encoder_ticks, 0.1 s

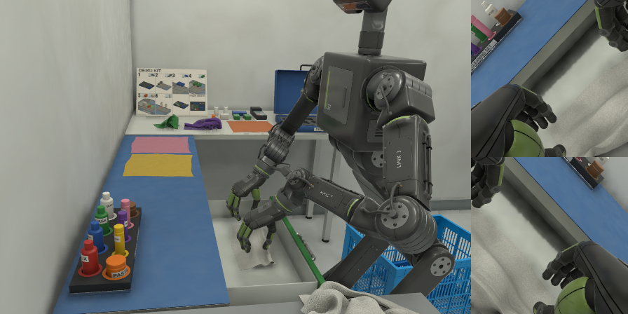R joints 19 29 -66 121 -2 -82 59, 336 -43 762, -1 0 -100, 98 22 -1, 31, tips 15 24 125, 21 70 126, 4 70 125, -13 71 122, -28 72 109. L joints 22 48 -69 127 3 -70 65, 338 133 761, 1 0 -100, -98 22 -1, 31, tips 15 -24 124, 21 -70 125, 4 -70 125, -12 -71 122, -28 -72 109. Torso joints 431. Base. Camera 577 1028 1321, -18 -93 -32, -98 17 5
2266,2373,1293,3426,2029,1120,2720,31,15,24,125,21,70,126,4,70,125,-13,71,122,-28,72,109,2300,2593,1260,3491,2082,1250,2791,31,15,-24,124,21,-70,125,4,-70,125,-12,-71,122,-28,-72,109,431,0,0,2048

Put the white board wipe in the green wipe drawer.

2282,2376,1290,3419,2042,1120,2727,31,15,24,125,21,71,126,4,70,126,-12,71,122,-28,72,109,2306,2592,1266,3482,2093,1253,2789,31,15,-24,124,21,-70,125,4,-70,125,-13,-71,122,-28,-73,109,431,0,0,2048
